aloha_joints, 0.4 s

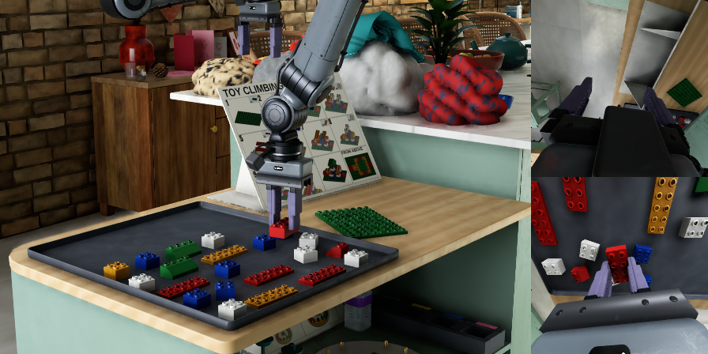R joints 20 59 -99 98 -15 -36 89, 133 -327 65, 0 0 -100, -24 97 0, 30. L joints 23 -6 -13 82 1 -106 13, 546 118 326, 0 0 -100, 0 -100 0, 94. Torso joints 682. Base. Camera -1076 -1389 540, 72 66 -24, 68 -74 0
[0.405, -0.097, -0.235, 1.427, 0.020, -1.843, 0.235, 1.00, 0.347, 1.036, -1.727, 1.707, -0.260, -0.629, 1.560, 0.32, 0.682, 0.000, 0.000, 0.000]

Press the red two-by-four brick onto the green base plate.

[0.406, -0.097, -0.235, 1.427, 0.019, -1.844, 0.235, 1.00, 0.523, 0.988, -1.726, 1.594, -0.456, -0.521, 1.354, 0.22, 0.682, 0.000, 0.000, 0.000]
